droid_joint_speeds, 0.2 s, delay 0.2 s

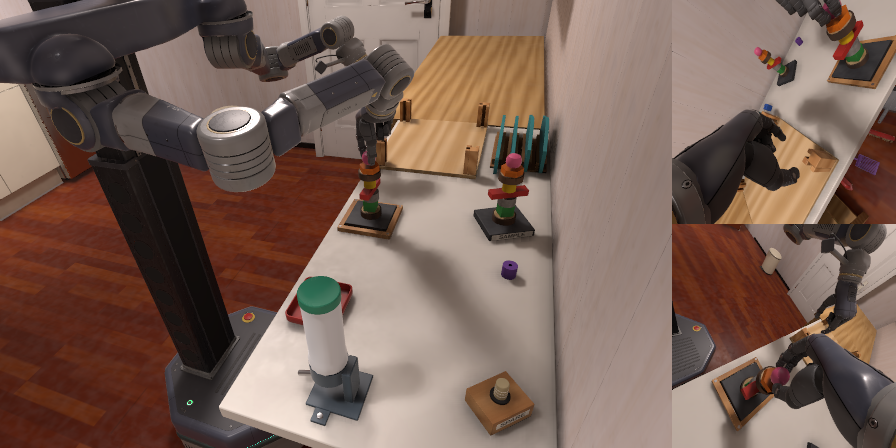R joints 4 88 -83 63 117 -77 -63, 451 105 173, 0 -1 -100, -50 87 -1, 22, tips 14 29 124, 24 66 126, 6 65 125, -10 40 61, -21 40 56. L joints 98 66 -78 120 70 -73 -13, 403 360 154, 9 19 -98, -90 43 0, 30, tips 15 -16 125, 15 -78 126, 6 -43 74, -10 -40 66, -22 -39 59. Torso joints 600. Base. Camera 718 -700 609, -33 74 -59, 93 36 -8

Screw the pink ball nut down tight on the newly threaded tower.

[0.18, 0.58, -0.56, 0.74, -0.69, 0.98, 2.31, 0.93, 0.000, 0.000, 0.000, 0.000, 0.000, 0.000, 0.000, 0.000, 0.000, 0.000, 0.005, -0.007, -0.001, 0.005, -0.006, -0.02, 0.03, 0.03, 0.00, 0.03, -0.02, 0.02, 0.69, 0.000, 0.000, 0.000, 0.000, 0.000, 0.000, 0.000, 0.000, 0.000, 0.000, 0.000, 0.000, 0.000, 0.000, 0.000, -0.011, 0.000, 0.000, 0.00]
